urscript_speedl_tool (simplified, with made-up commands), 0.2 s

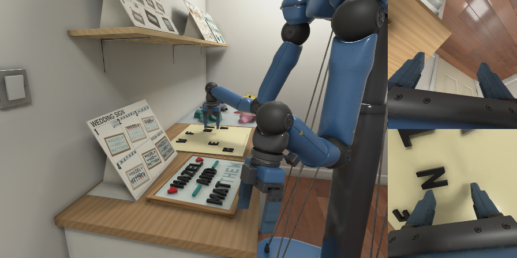R 98 416 1466, 0 100 -1, 95 0 -30, 63. L 131 355 508, -17 98 -12, 30 -6 -95, 94. Base. Camera 463, -1 28 96, 100 2 0

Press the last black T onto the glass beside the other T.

right: speedl(in_tool([0.224, -0.071, 0.001, -0.02, 0.01, -0.05]), a=5)
right: rq_move(84)
left: speedl(in_tool([0.000, 0.000, 0.000, 0.00, 0.00, 0.00]), a=5)
left: rq_move(0)
set_base([0.000, 0.000, 0.00])
